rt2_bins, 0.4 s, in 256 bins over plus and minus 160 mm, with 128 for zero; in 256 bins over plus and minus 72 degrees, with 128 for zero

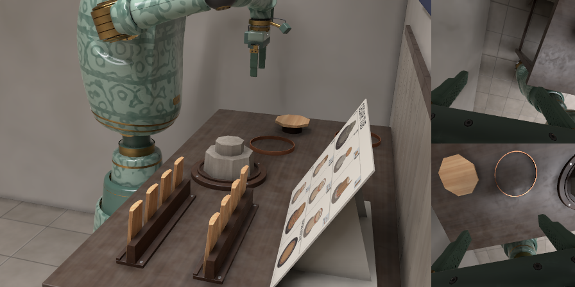R 412 32 234, 0 0 -100, 0 -100 0, 110. L 352 468 314, -1 0 -100, 0 -100 0, 110. Base. Camera 724 -1509 586, -26 90 -36, 96 28 2

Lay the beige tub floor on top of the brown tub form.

0 128 128 95 128 129 128 0 128 128 95 128 128 128 0 128 128 128
